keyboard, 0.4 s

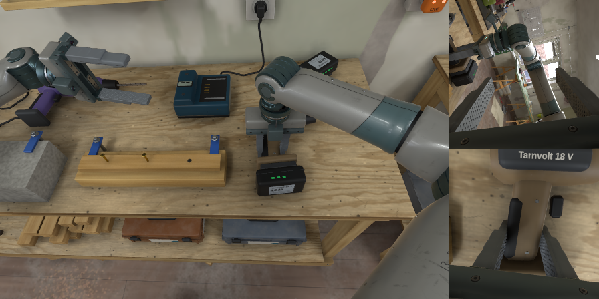R 74 612 389, 0 100 0, 100 0 -4, 46. L -211 348 406, 97 0 -25, -3 -99 -10, 100. Camera 635, -7 83 56, 100 8 0

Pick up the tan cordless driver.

R> r19 x10 L> w1
